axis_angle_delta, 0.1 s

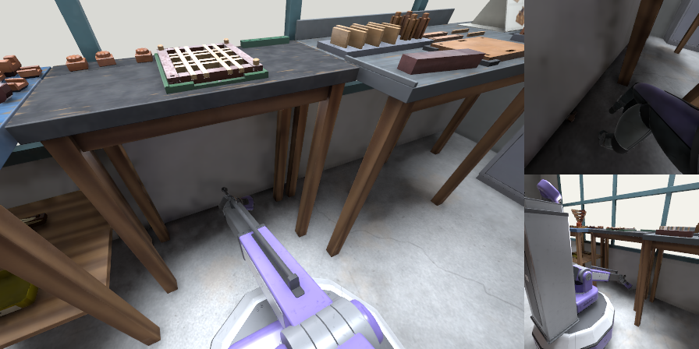R 772 -85 58, 44 1 -90, 1 -100 0, 19, tips 15 21 122, 16 74 123, 7 36 87, -8 32 79, -18 33 71. Base. Camera 32 137 1000, 67 -30 -68, -41 -91 0

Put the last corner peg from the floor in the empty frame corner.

position: 2.8 -0.1 -1.0; rotation: 0.04 -0.99 0.15 3.3; gripper: 1.8; thumb: 0.0 0.1 0.0; index: 0.0 -0.1 0.0; middle: 0.0 0.0 0.1; ring: 0.0 0.0 0.0; little: 0.0 0.0 0.0
